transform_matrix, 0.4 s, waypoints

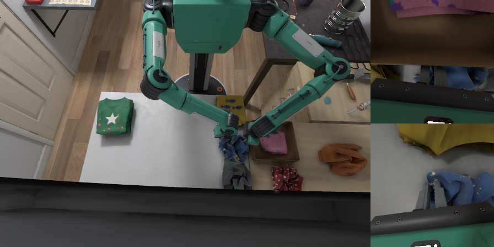R 562 103 13, 0 0 -100, -11 99 0, 10. L 574 232 14, 1 -9 -100, 99 -16 2, 9. Base. Camera 865 -86 970, -37 -2 -93, -2 100 -1
right matrix: -0.993 -0.114 0.005 0.562 -0.114 0.993 -0.002 0.103 -0.005 -0.002 -1.000 0.013; gripper: 0.010
left matrix: 0.159 0.987 0.009 0.574 0.984 -0.157 -0.085 0.232 -0.083 0.023 -0.996 0.014; gripper: 0.009
base: 0.000 0.000 0.000

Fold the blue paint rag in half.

right matrix: -0.994 -0.106 0.004 0.562 -0.106 0.994 -0.004 0.102 -0.003 -0.005 -1.000 0.010; gripper: 0.007
left matrix: 0.154 0.988 -0.002 0.574 0.985 -0.154 -0.081 0.232 -0.081 0.011 -0.997 0.011; gripper: 0.008
base: 0.000 0.000 -0.001
